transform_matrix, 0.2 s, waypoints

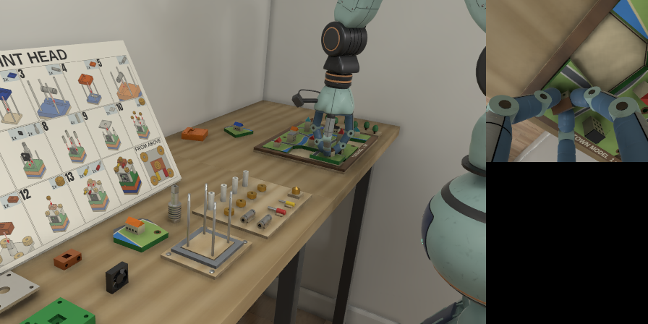R 317 -130 39, 0 -1 -100, 20 -98 1, 13, tips 0 -16 146, 11 6 146, -13 7 146. Base. Camera 10 850 380, 45 -82 -36, -86 -50 7
matrix: 0.980 0.200 0.002 0.317 0.200 -0.980 -0.007 -0.130 0.001 0.008 -1.000 0.039; gripper: 0.013; thumb: 0.000 -0.016 0.146; index: 0.011 0.006 0.146; middle: -0.013 0.007 0.146
base: 0.000 0.000 0.000

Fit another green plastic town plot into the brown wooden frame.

matrix: 0.980 0.200 0.002 0.316 0.200 -0.980 -0.007 -0.130 0.001 0.008 -1.000 0.034; gripper: 0.000; thumb: 0.000 -0.010 0.143; index: 0.008 0.004 0.145; middle: -0.008 0.001 0.143
